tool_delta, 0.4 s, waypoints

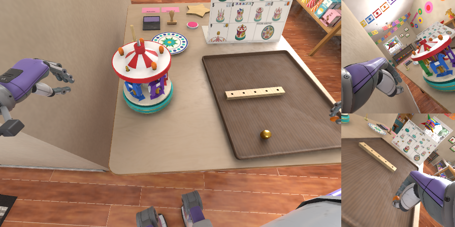R 553 400 223, 1 100 -1, -19 1 98, 3, tips 15 33 124, 16 59 125, 7 44 64, -10 42 56. L -296 296 273, 10 87 49, -17 50 -85, 10, tips 15 -34 125, 21 -60 126, 4 -59 125, -12 -60 122. Base. Head -18 59. Camera 1204, 0 86 51, 100 0 0

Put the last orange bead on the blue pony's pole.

R629571458499501479497t501509497i501492497m500500500r500500500 L500500500500500500501t500500500i500500500m500500500r500500500 B500500500
